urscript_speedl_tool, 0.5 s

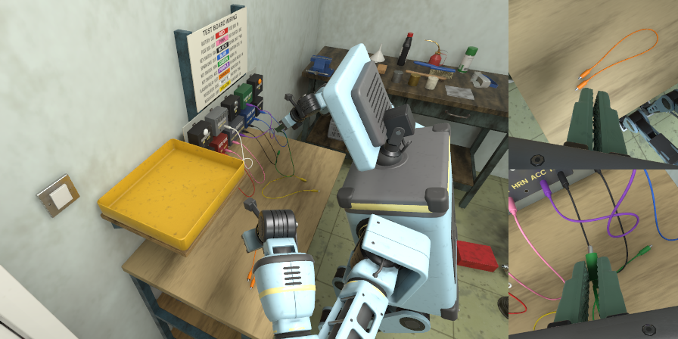R 118 741 1112, -48 78 40, 64 0 77, 10. L 15 705 485, -17 90 41, 92 0 39, 4. Base. Camera 981, 0 66 75, 100 -1 0

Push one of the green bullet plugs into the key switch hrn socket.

speedl(in_tool([0.062, -0.144, 0.174, 0.27, 0.02, -0.34]), a=5) # right
rq_move(255) # right
speedl(in_tool([0.000, 0.000, 0.000, 0.00, 0.00, 0.00]), a=5) # left
rq_move(239) # left
set_base([0.000, 0.000, 0.000])
